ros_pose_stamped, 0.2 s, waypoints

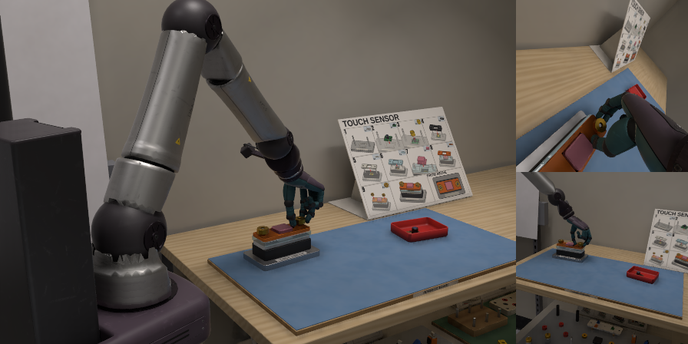R 593 78 96, -2 -1 -100, 100 3 -2, 30, tips 15 24 124, 24 70 125, 7 70 125, -10 40 66, -21 39 59. Base. Camera -451 -729 571, 72 64 -26, 66 -75 -1
pose: {position: {x: 0.5933, y: 0.0776, z: 0.0961}, orientation: {x: -0.695, y: -0.718, z: 0.008, w: 0.005}}
gripper: {position: 0.0303}
thumb: {thumb_x: 0.0153, thumb_y: 0.0242, thumb_z: 0.1244}
index: {index_x: 0.0242, index_y: 0.0696, index_z: 0.1254}
middle: {middle_x: 0.0068, middle_y: 0.0695, middle_z: 0.1250}
ring: {ring_x: -0.0103, ring_y: 0.0402, ring_z: 0.0656}
little: {little_x: -0.0211, little_y: 0.0389, little_z: 0.0592}
base: {forward: 0.0000, left: 0.0000, turn_left: 0.000}

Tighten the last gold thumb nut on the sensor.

pose: {position: {x: 0.5955, y: 0.0771, z: 0.0983}, orientation: {x: -0.582, y: -0.813, z: 0.001, w: -0.001}}
gripper: {position: 0.0310}
thumb: {thumb_x: 0.0154, thumb_y: 0.0229, thumb_z: 0.1245}
index: {index_x: 0.0235, index_y: 0.0696, index_z: 0.1253}
middle: {middle_x: 0.0068, middle_y: 0.0694, middle_z: 0.1250}
ring: {ring_x: -0.0104, ring_y: 0.0401, ring_z: 0.0653}
little: {little_x: -0.0210, little_y: 0.0395, little_z: 0.0593}
base: {forward: 0.0000, left: 0.0001, turn_left: 0.000}
